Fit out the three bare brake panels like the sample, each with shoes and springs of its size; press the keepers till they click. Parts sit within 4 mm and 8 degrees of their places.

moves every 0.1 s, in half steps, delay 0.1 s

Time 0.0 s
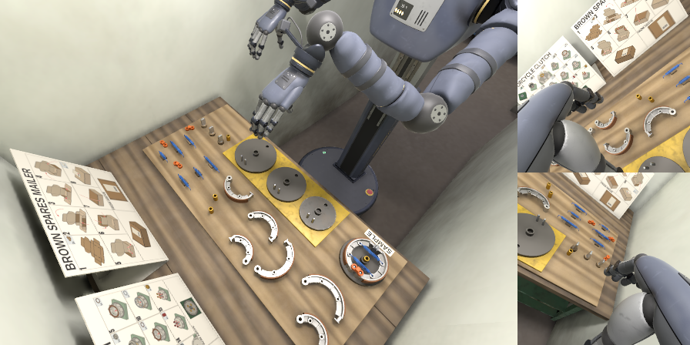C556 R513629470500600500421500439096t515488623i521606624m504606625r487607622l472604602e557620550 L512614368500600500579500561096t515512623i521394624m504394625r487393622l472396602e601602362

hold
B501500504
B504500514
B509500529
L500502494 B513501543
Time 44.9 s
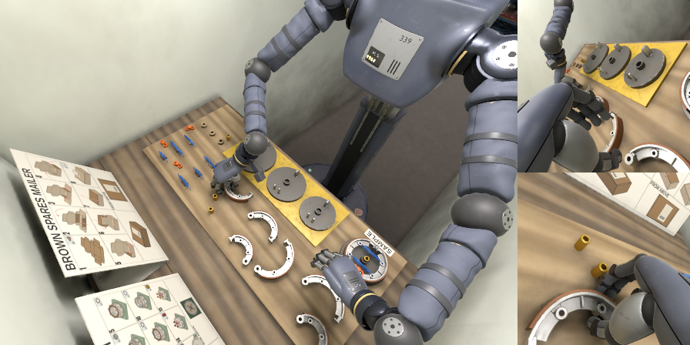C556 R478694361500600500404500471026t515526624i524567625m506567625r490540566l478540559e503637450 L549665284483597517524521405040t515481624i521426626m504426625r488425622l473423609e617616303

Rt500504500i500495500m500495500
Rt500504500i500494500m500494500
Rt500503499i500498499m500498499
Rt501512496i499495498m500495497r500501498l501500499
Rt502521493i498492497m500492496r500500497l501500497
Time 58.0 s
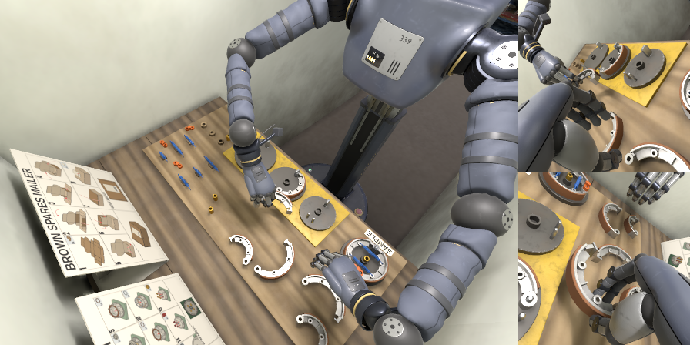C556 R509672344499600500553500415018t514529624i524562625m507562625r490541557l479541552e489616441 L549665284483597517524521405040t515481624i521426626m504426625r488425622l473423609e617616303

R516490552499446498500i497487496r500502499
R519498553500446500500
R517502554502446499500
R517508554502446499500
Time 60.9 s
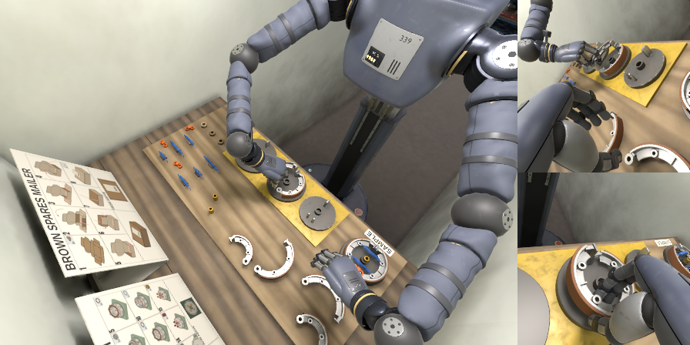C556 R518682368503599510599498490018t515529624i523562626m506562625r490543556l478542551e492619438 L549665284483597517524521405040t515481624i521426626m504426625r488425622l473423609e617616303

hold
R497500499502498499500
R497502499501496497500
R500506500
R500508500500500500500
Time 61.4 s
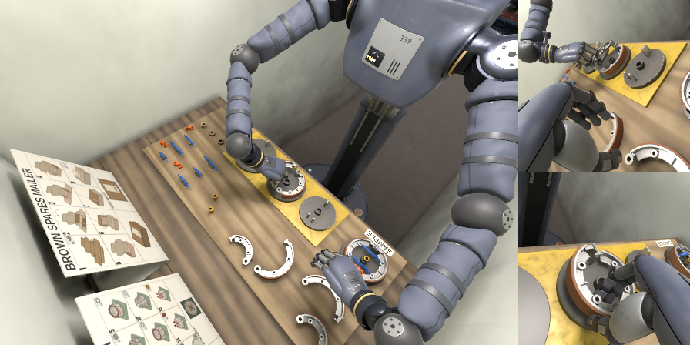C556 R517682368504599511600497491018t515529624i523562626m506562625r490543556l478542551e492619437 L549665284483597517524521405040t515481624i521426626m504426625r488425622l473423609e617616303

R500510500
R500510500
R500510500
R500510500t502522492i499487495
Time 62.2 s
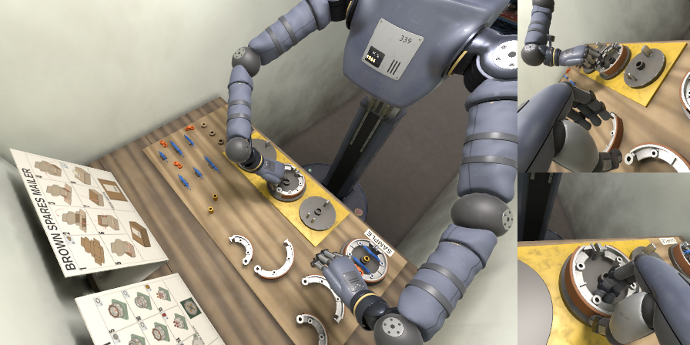C556 R517687368504599511600497491018t514529624i523562625m506562625r490543556l478542551e493621436 L549665284483597517524521405040t515481624i521426625m504426625r488425622l473423609e617616303

R503506501500504500500
R503504501500506500500
R503502501500508500500
hold
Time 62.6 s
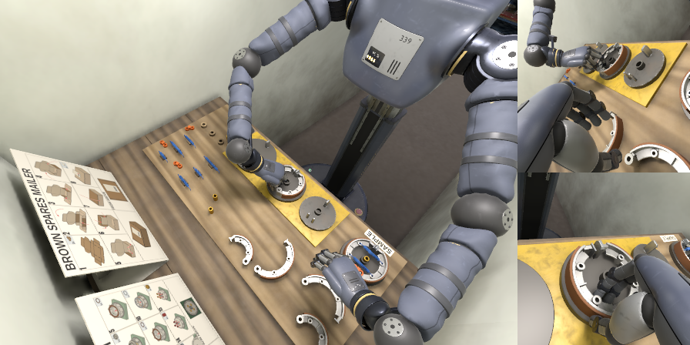C556 R518688368504599510599497489018t514529624i523561625m506562625r490543556l478542551e494621437 L549665284483597517524521405040t515481624i521426626m504426625r488425622l473423609e617616303

hold
hold
R500500500502502499500
R500500500503504501500
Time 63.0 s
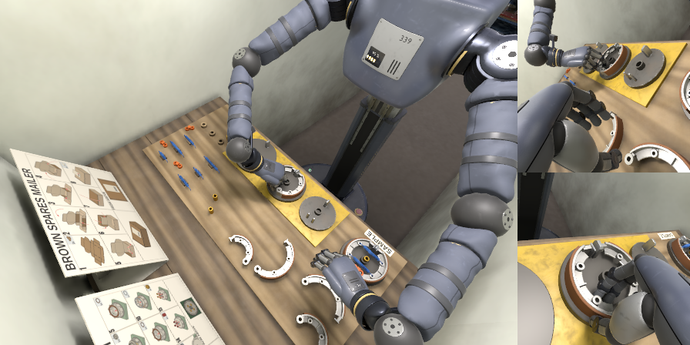C556 R518688368504599510599498486018t514529624i523561625m506562625r490543556l478542551e494622438 L549665284483597517524521405040t515481624i521426626m504426625r488425622l473423609e617616303

R503500501503506501500
R503500501500508500500
R503500501500506500500
hold
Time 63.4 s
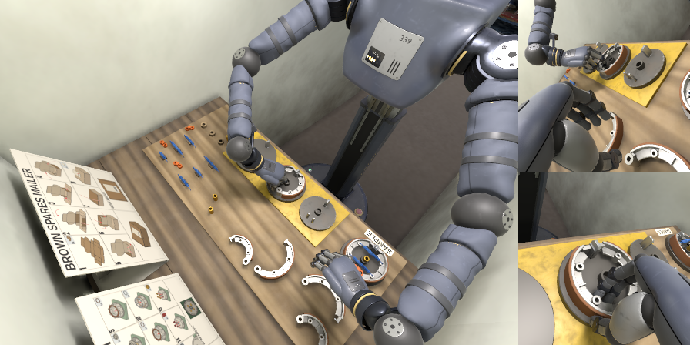C556 R518688368504599511598498481018t513529624i523561625m506562625r490543556l478542551e493622439 L549665284483597517524521405040t515481624i521426626m504426625r488425622l473423609e617616303

hold
R500500500t505523493m500490496
hold
Lt500501500i500498500
Lt500507501i501491502m500495501r500506498l500502500
Lt500518501i501482501m501484501r501522487l503516496
Lt500527499i502474499m502475501r502533467l506533481
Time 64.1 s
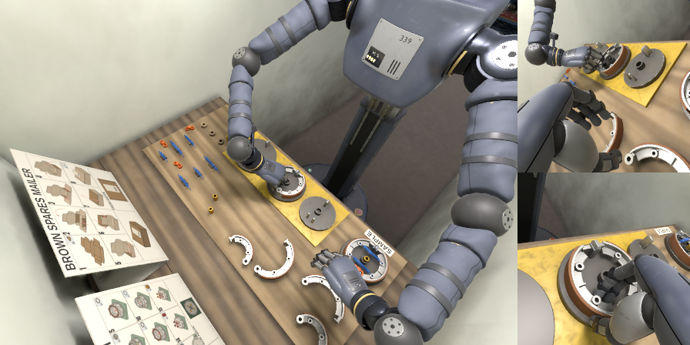C556 R518688368504599511598498481018t514529624i523561625m506562625r490543556l478542551e493622439 L549665284483597517524521405043t515482625i521423626m504425626r488426621l473423609e617616303

Lt500525498m502474499r502528453l506536460
Li502486497r501513460l503522457
Lr501502477l501506473
Ll500499488
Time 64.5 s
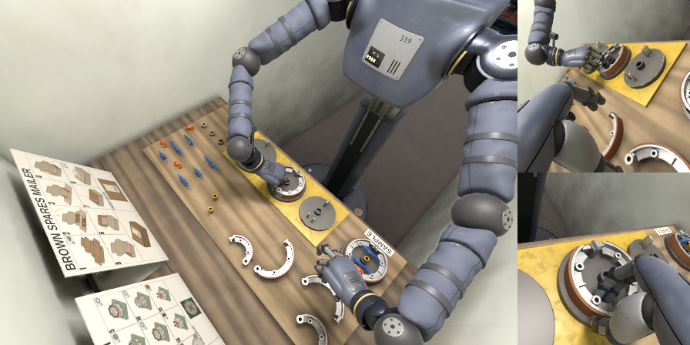C556 R518688368504599511598498481018t514529624i523561625m506562625r490543556l478542551e493622439 L549665284483597517524521405096t515511623i523397625m506396626r490460575l478463573e617616303

Li500499500m500499500l500499496
Lr500500499l500499497
Lr500500499
hold
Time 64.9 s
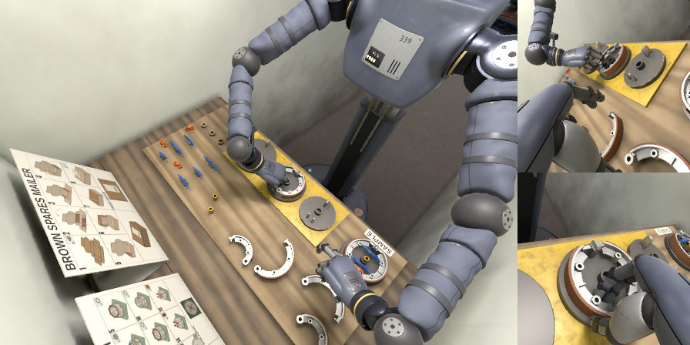C556 R518688368504599511598498481018t514529624i523561625m506562625r490543556l478542551e493622439 L549665284483597517524521405096t515512623i524394624m506394625r490460567l478461560e617616303

R500502500t502512497i499494498m500495498 L491500504500496500500t500487501i500508501m500508500
Rt500499500i500499500m500499500 L478502509497488499500t500483501i500512501m500512500
Rt500498500i500502500m500501500 L459506516496476495500t500484501i500513501m500512500
Rt500497500i500503500m500503500 L440508523495464493500t500487500i500512500m500512500
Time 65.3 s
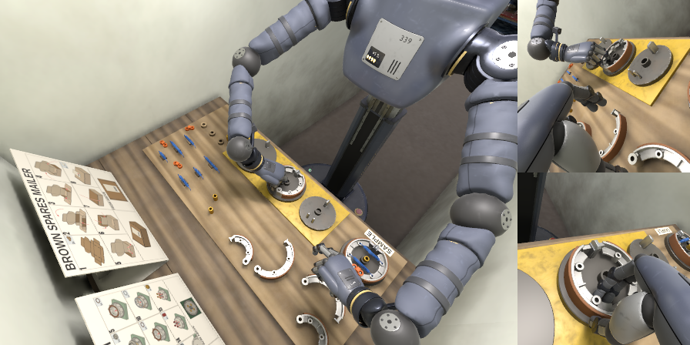C556 R518688368504599511598498481020t514527625i524562625m507562626r490543556l478542551e493622439 L546665285483597515530520407080t515499624i524404625m506403625r490460566l478461560e617617303

R500496500t500497500i500504500m500504500 L426508529495458493500t500486500i500512500m500512500
R500486500t500496500i500506500m500507500r500499502l500499501e493488503 L420508532495454493500t500487500i500511500m500512500e495516510
R498474501t501498500i500505500r500497503l501497503 L420508532496452491500t500489500i500511500m500512500
R500466500m500503500r500498506l501498505 L418508532496452491500t500497500i500511500m500512500
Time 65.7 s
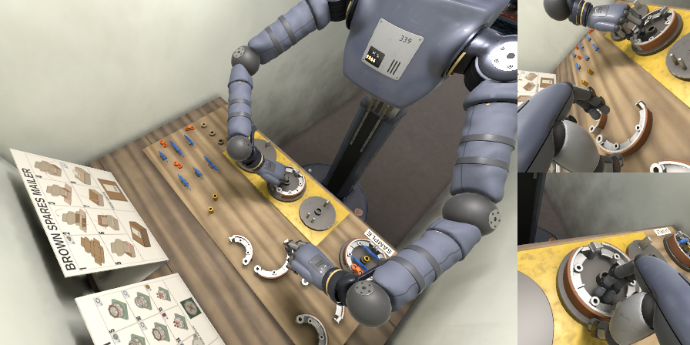C556 R518687368504599512598498481029t514523624i524567625m507568626r490542557l478541552e493621439 L530667291486599507559514420051t515484624i524418626m506417625r490460566l478461560e616621305

R500460500t501501500r500499504l500499503 L416510531497452493500t500499500i500505500m500505500
R497456503497502499500i500501500l500500502 L417514530497452493500t500498500i500505500m500505500
R481452512497504497500r500500502l500500502 L419516530498450490500t500501500i500501500m500501500
R457448528494506496500 L421522529498450490500t501487498i499508499m500508498r500500499l501500498
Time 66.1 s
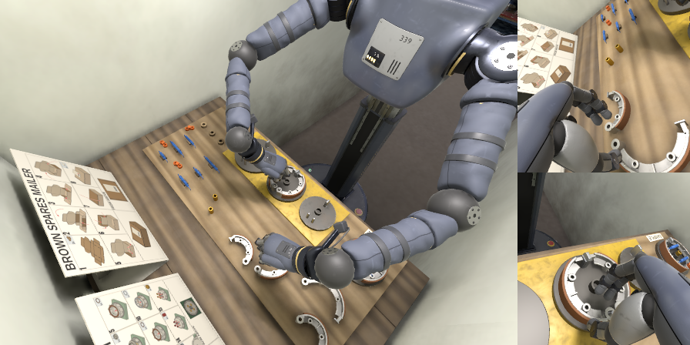C556 R517678368504599510598498480031t515524624i524570625m507570626r490541561l478539556e491618441 L513670298492600501584507446039t515480624i524426626m506426625r490460566l478461560e610623309

R435454543491506495500r500500502 L429532526499454492500t500498500i500501500m500501500r499500500l501500500
R419468556490508495500r500500502l501500502e479476571 L445544519502460493500t501488498i499507499m500506499r500500499l500500499
R411482559490508495500r500500502e483478567 L466546511502468493500t499505501i500497500m500497501r500500501l500500501
R411488559491508495500r500500502e490482562 L484542504500480496500
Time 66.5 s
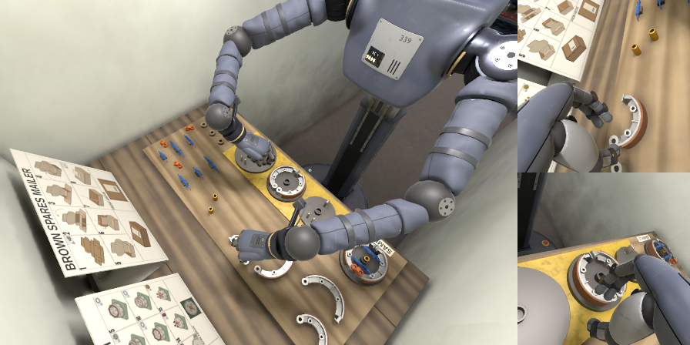C556 R503669378508600503597493475031t515524624i524570625m507570626r490541564l479539558e486613453 L499677303499600500597502475026t516473623i523432625m506431625r490460566l479461559e600624315

R411492559491508495500r500500502l500500501e494486556 L496530501499490498500
R411492559490508495500e496486549 L502514499
R411492559490508495500
R409492559490508497500
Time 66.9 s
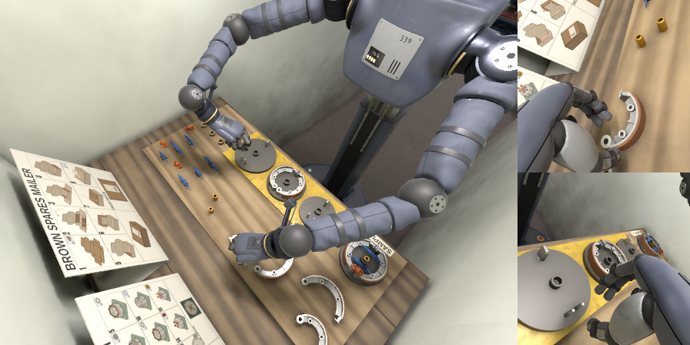C556 R484667391512599495595487470031t515524624i524570625m507570626r490541566l479539559e485610466 L498682303500600500598500482036t515479624i523428625m506428625r490460566l479461560e597626317

R409492559490508497500
R412494561490508497500
R417494556492508497500
R425494549492506497500
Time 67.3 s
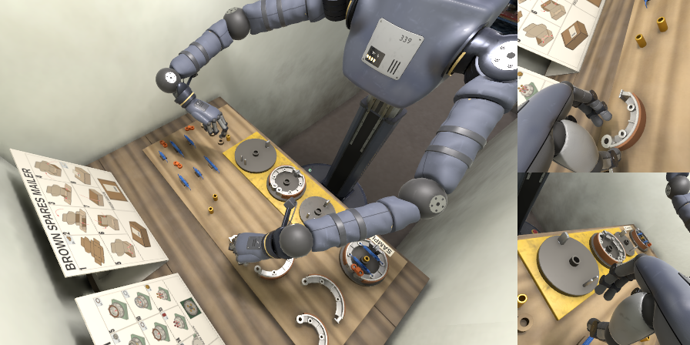C556 R465666404514598486592482466031t515524624i524570625m507570626r490541566l479539559e485608472 L498682303500600500598500482036t515479624i523428625m506428625r490460566l479461560e597626317

R438494539493504498500e492486486 L500500500
R453496529496504500500
R471496518
hold
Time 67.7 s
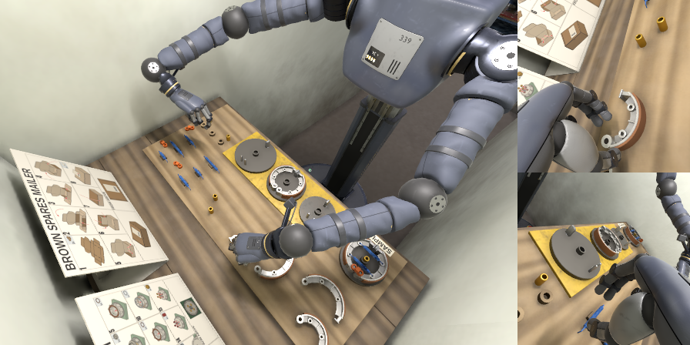C556 R453665412515597481591479463031t515524624i524570625m507570626r490541566l479539559e484606469 L498683303500600500598500482036t515479624i523428625m506428625r490460566l479461560e597626317

R499500503500500500500
hold
hold
L500518500
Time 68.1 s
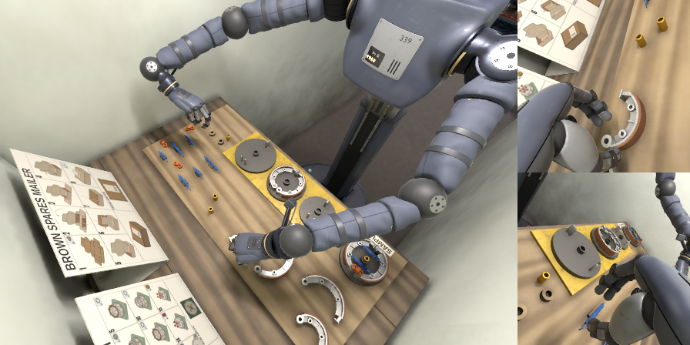C556 R452665412515597481591479463031t515524624i524570625m507570626r490541566l479539559e483605469 L498682303500600500598500482036t515479624i523428625m506428625r490460566l479461560e597626317

L500536500
L501542502
L501536502
L503532501
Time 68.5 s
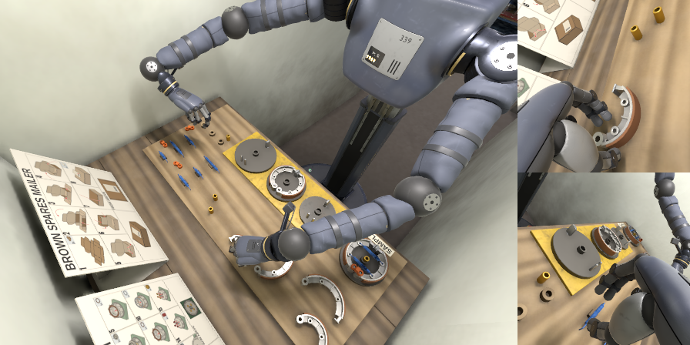C556 R452665412515597481591479463031t515524624i524570625m507570626r490541566l479539559e483605469 L498689303500600500598500482036t515479624i523428625m506428625r490460566l479461560e596627320

R500498500 L500524500
L500512500
L500504500
hold
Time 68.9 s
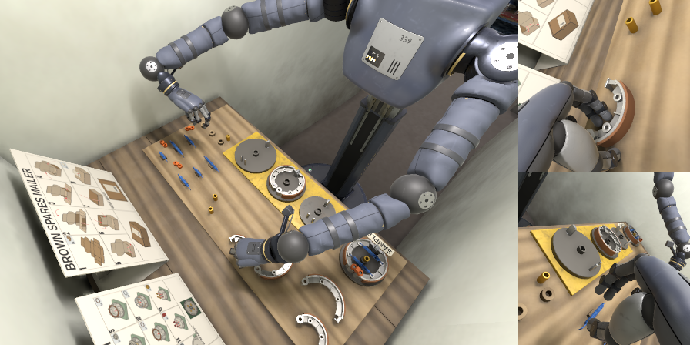C556 R452664412515597481591479463031t515524624i524570625m507570626r490541566l479539559e483605469 L498694303500600500598500482036t515479624i523428625m506428625r490460566l479461560e594628322

hold
Lt500495500i500503500m500504500
Lt500494500i500504500m500505500
Lt500494500i500504500m500505500
Lt500495500i500504500m500505500
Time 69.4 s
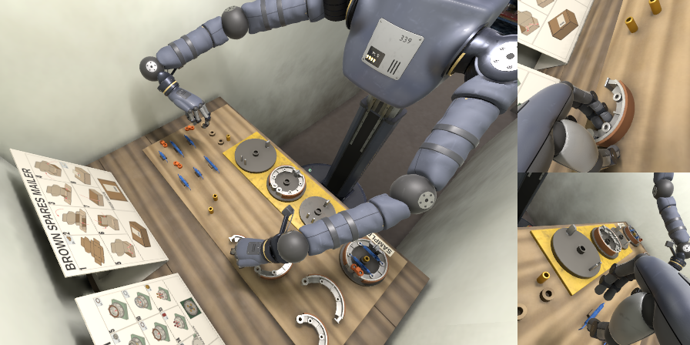C556 R452664412515597481591479463031t515524624i524570625m507570626r490541566l479539559e483605469 L498694304500600500598500482028t515474624i523431625m506431625r490460566l479461560e594628322

Lt500495500i500504500m500505500
Lt500496500i500504500m500505500
Lt500496500i500504500m500505500
Lt500498499i501500500m500501499
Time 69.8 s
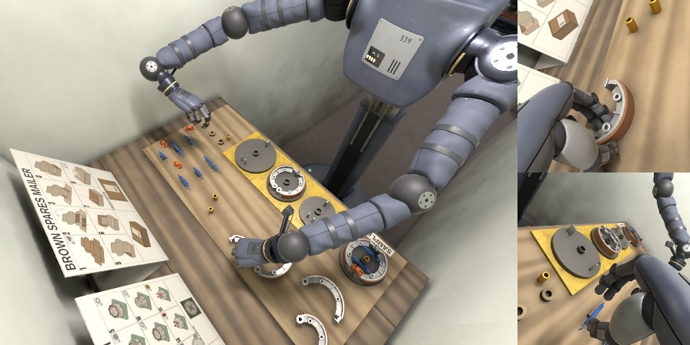C556 R452664412515597481591479463031t515524624i524570625m507570626r490541566l479539559e483605469 L498694303500600500598500482021t515471625i523435625m506436626r490460566l479461560e594628322

Lt501490497i500503499m500504498r500500498l500500498
Lt502481494i499507498m500508496r500500497
L500496500t502476492i498511497m500511496l501500497
L500480500500502500500t502478492m499511495r500500497l501499497
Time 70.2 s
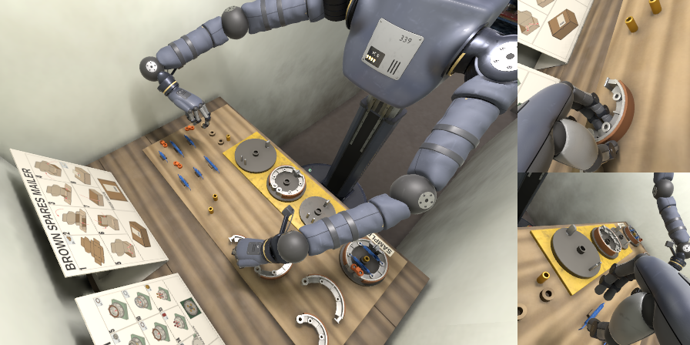C556 R452665412515597481591479463031t515524624i524570625m507570626r490541566l479539559e483605469 L498694303500600500598500482018t515469624i524435625m506436625r490460564l478461558e594628322

L503462501500508500500t502478492m499512495r500500497
L506442504500522500500i499511496r500500497l501500498
L514428507500536500500r500500497l500500498
L529424512500546500500
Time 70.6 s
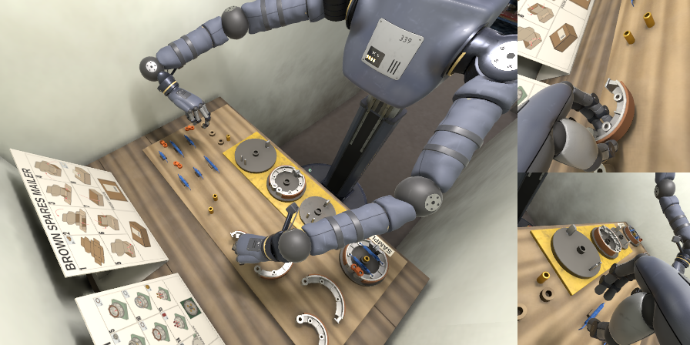C556 R452664412515597481591479463031t515524624i524570625m507570626r490541566l479539559e483605469 L499685304500600500596500471017t515468624i523435625m506437625r490460561l479460555e596627319

L547432520500550500500r500499497l500500498e530480467
L562448525502550499500e541488469
L573464532502550499500r500499498l500499498e546498475
L579482536502550499500e548504481
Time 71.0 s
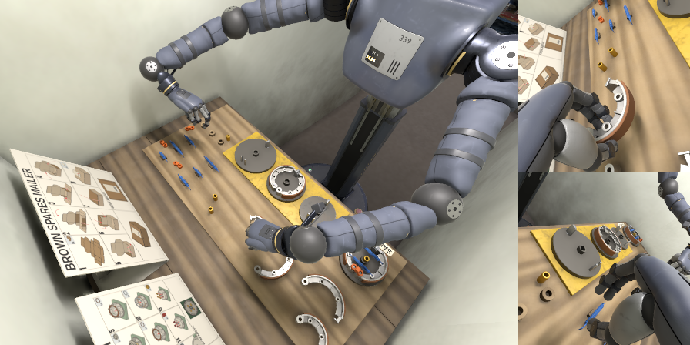C556 R452665412515597481591479463031t515524624i524570625m507570626r490541566l479539559e483605468 L510672308500600499579500439017t515468624i524436625m506437625r490459558l479460553e602623312

L581492537502550499500
L583498536502550499500r499499499l500499499
L581500537502550499500
L581502537501550497500
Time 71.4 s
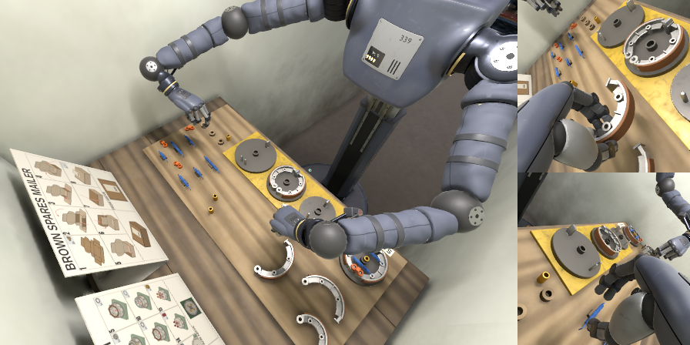C556 R452664412515597481591479463031t515524624i524570625m507570626r490541566l479539559e483605468 L527670315499600499552500415017t515468624i524436625m506437625r490459557l478459552e613624309

L581502537501552497500r500499499
L583504536502552499500
L581508537502550499500
L571518532501544497500
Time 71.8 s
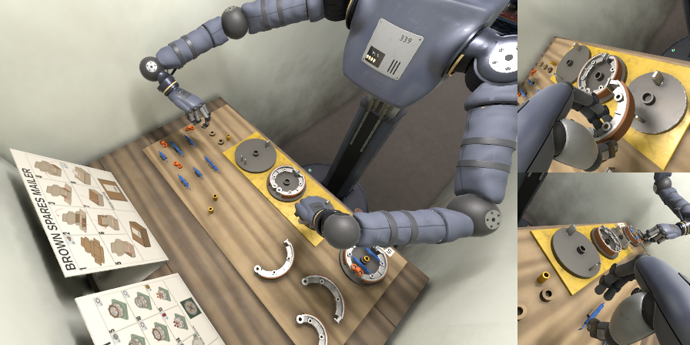C556 R452665412515597481591479463031t515524624i524570625m507570626r490541566l479539559e483605468 L545670323499600499517500401017t515468624i524436625m506437625r490458556l478458551e622625307

L555528526501538497500
L534534516501526497500
L514532507500516500500
L503520501
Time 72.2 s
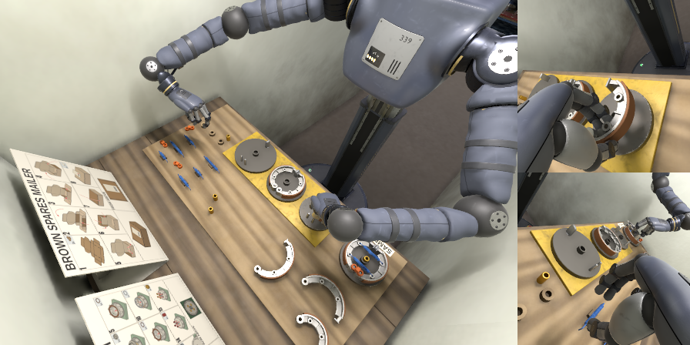C556 R452664412515597481591479463031t515524624i524570625m507570626r490541566l479539559e483605468 L555676327500600500493500400017t515468624i524436625m506437625r490458556l478458551e627627307

hold
hold
hold
L501498502500500496500
L501498502501500491500
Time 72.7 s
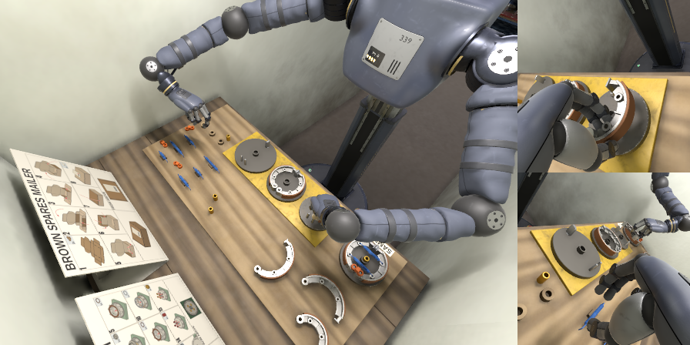C556 R452664412515597481591479463031t515524624i524570625m507570626r490541566l479539559e483605469 L555678327500600500491500400017t515468624i524436625m506437625r490458556l478458551e626627308

L498498501500498489500
L498500501497498488500
L498502501498498490500
L500504500
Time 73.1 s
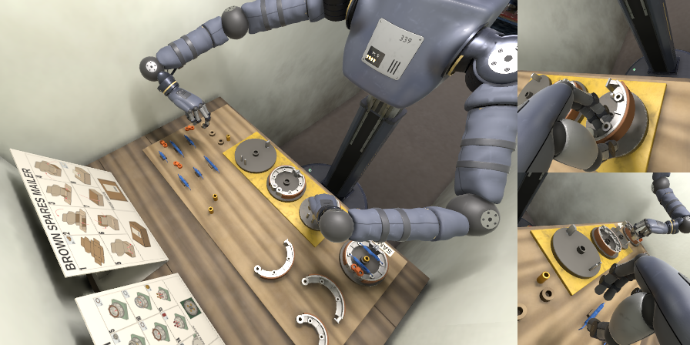C556 R452664412515597481591479463031t515524624i524570625m507570626r490541566l479539559e483605469 L555678327508600499491499400017t515468624i524436625m506437625r490458556l478458551e623627308

L500508500
L500510500
L500510500
L500510500
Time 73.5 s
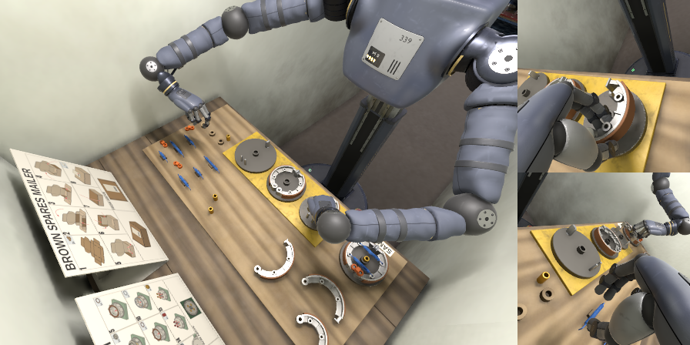C556 R452664412515597481591479463031t515524624i524570625m507570626r490541566l479539559e483605469 L555680327509600499492500400017t515468624i524436625m506437625r490458556l478458551e622628308

L501510502
L501510502
L500508500
hold
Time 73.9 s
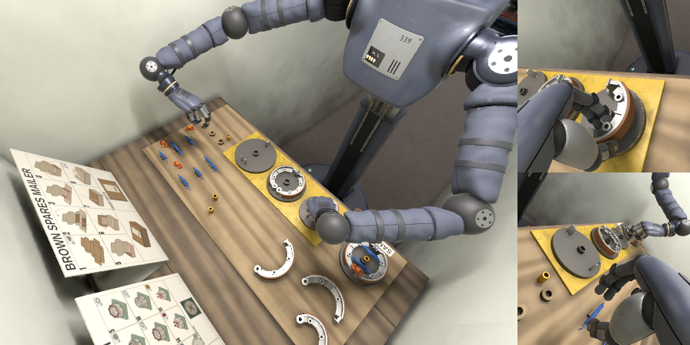C556 R452664412515597481591479463031t515524624i524570625m507570626r490541566l479539559e483605469 L555682327509600499492500400017t515468624i524436625m506437625r490458556l478458551e622628309

hold
hold
L501498502499502498500
L500498500496500495500t505481493i498513496m500505498r500499500
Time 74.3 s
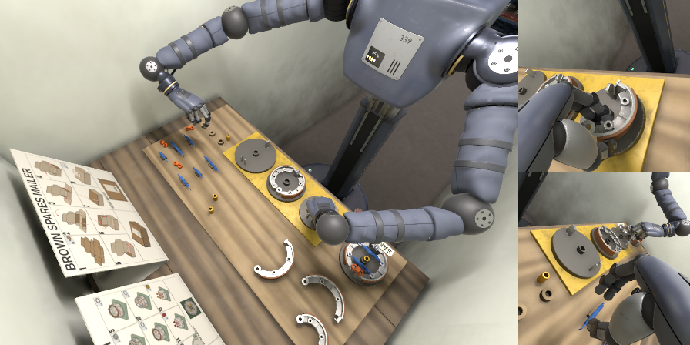C556 R452664412515597481591479463031t515524624i524570625m507570626r490541566l479539559e483605468 L555683327509600499492500400013t514466623i524435625m506441624r490458556l478458551e622628309

L498498501495500493500
L498500501495500493500
L498502501497500493500
L500504500499500496500
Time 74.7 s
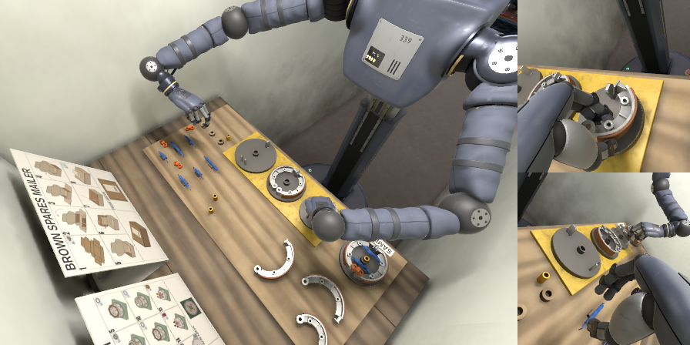C556 R452665412515597481591479463031t515524624i524570625m507570626r490541566l479539559e483605469 L555683327514599495492497400013t515466623i524435625m506441624r490457556l478458551e620628309

L500506500
L502508499
L501510502
L501510502
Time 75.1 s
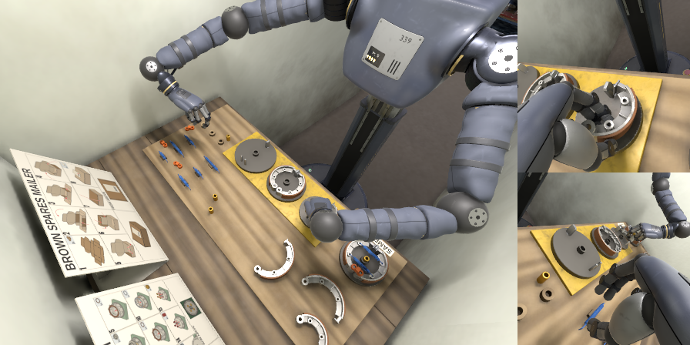C556 R452664412515597481591479463031t515524624i524570625m507570626r490541566l479539559e483605469 L555684327515599495492496400013t515466623i524435625m506441624r490457556l478458551e619628310

L500510500
L500512500i498514496m500503499
L501514502
L501514502t504481493m499500500
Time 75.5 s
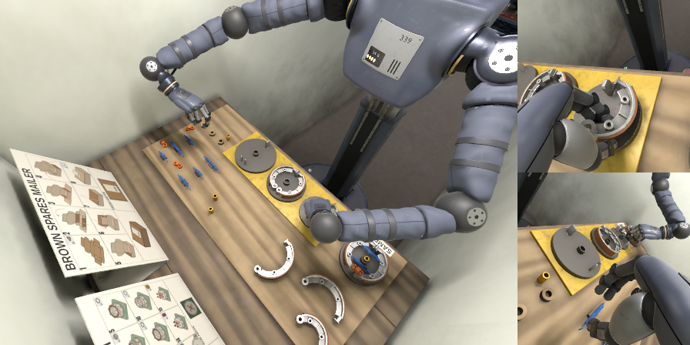C556 R452664412515597481591479463031t515524624i524570625m507570626r490541566l479539559e483605468 L555686327515599495492496400011t515466623i524435625m506444623r490457556l478458551e619629310

L501514502
L501512502i497514495m500502500
L500508500500498500500t503486495m500505498
L500508500500496500500
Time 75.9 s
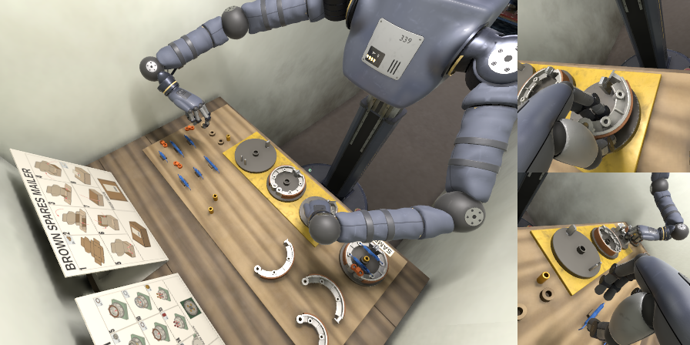C556 R452664412515597481591479463031t515524624i524570625m507570626r490541566l479539559e483605468 L555688327515599495492496400005t516461622i524438625m506445623r490457556l478458551e619630311

L501508502500494500500
L501506502500492500500
L501504502499492498500t501485495i498514496m500501500
hold
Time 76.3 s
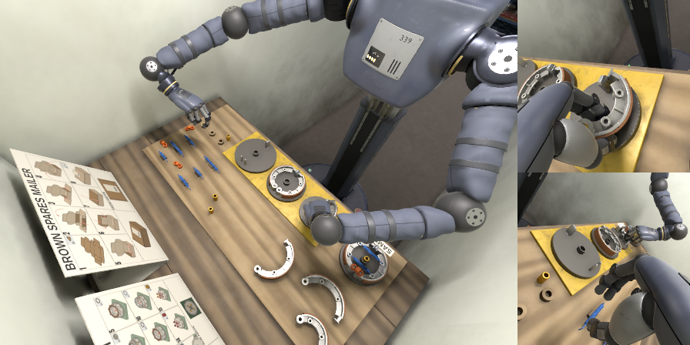C556 R452664412515597481591479463031t515524624i524570625m507570626r490541566l479539559e483605468 L555689328515599496496497400003t517461622i523439624m506448621r490457556l478458551e620630311

hold
L500502500500500500500t500484494m500502499
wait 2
L500498500
L500494500
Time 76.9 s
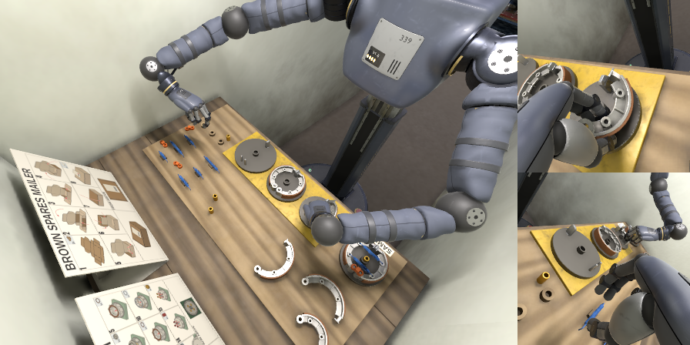C556 R452664412515597481591479463031t515524624i524570625m507570626r490541566l479539559e483605469 L555689328515599496497497400002t517461623i524439625m506450621r490457556l478458551e620630311

L500488500
L500482500
L501480497e503488490
L501476497
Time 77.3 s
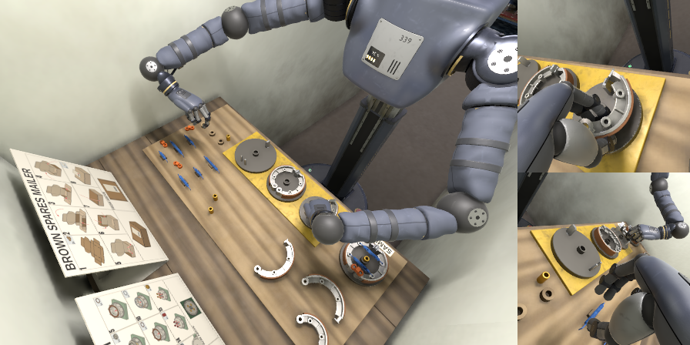C556 R452664412515597481591479463031t515524624i524570625m507570626r490541566l479539559e483605469 L555686328515599496497496400002t516461623i524439625m506450621r490457556l478458551e620630310

L502474499
L502476499
L500478500
L500480500t500485494i497514495m500502499
